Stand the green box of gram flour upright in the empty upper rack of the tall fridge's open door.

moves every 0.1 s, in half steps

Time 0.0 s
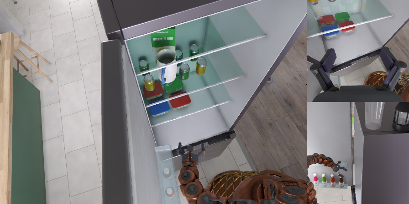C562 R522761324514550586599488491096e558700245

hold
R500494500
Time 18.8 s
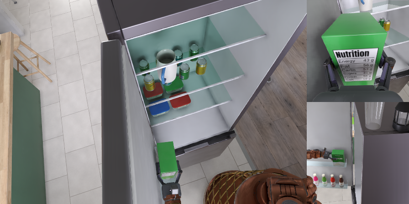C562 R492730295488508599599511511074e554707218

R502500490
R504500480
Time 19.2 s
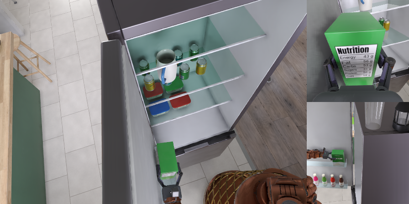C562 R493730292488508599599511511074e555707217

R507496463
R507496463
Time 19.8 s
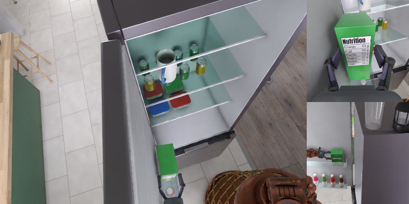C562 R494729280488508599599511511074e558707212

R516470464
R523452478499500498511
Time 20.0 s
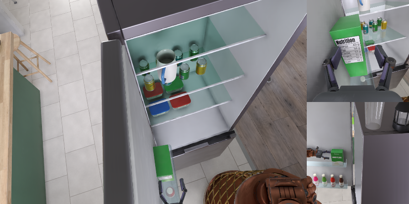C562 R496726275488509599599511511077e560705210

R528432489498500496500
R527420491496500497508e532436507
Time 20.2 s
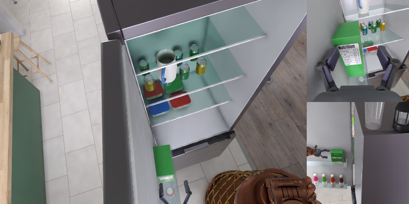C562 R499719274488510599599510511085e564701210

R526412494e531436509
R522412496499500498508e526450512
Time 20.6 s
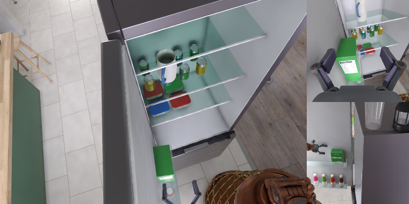C562 R504702273488512599599509511095e570690212

R507466501
hold
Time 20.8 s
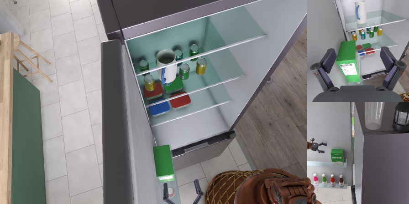C562 R505698273488513598599508511095e570687213

hold
hold
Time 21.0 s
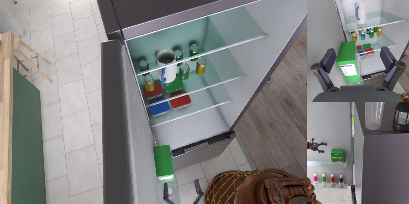C562 R505698273488512599599508511095e570688213

R501500502
hold
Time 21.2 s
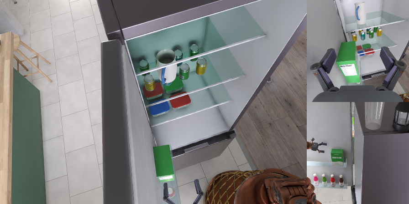C562 R505698273488512599599508511095e570688213

hold
hold
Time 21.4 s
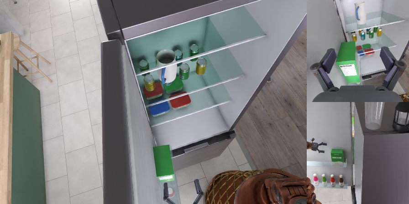C562 R505698273488512599599508511095e570688213

hold
hold
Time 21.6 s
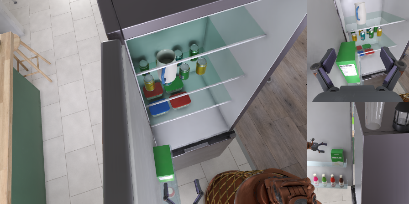C562 R505698273488512599599508511095e570688213

hold
hold
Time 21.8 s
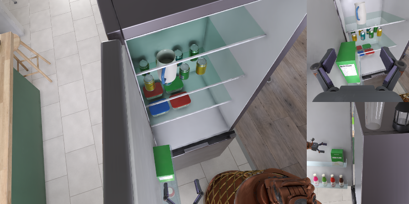C562 R505698273488512599599508511095e570688213

done
